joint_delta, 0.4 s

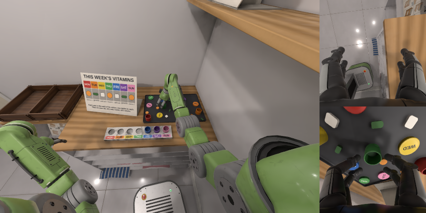R joints 0 35 24 47 150 120 1, 683 -145 47, 15 19 -97, -78 63 0, 54, tips 18 -35 147, 18 35 147, -18 35 147, -18 -35 147. L joints 40 -25 82 65 117 139 -115, 383 503 113, 8 27 -96, 96 -29 0, 126, tips 18 74 147, 18 -74 147, -18 -74 147, -18 74 147. Torso joints 708. Base. Camera 110 -14 692, 64 -12 -76, -19 -98 0

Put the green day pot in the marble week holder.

R500498496502505491504501t500500500i500500500m500500500r500500500 B500500500
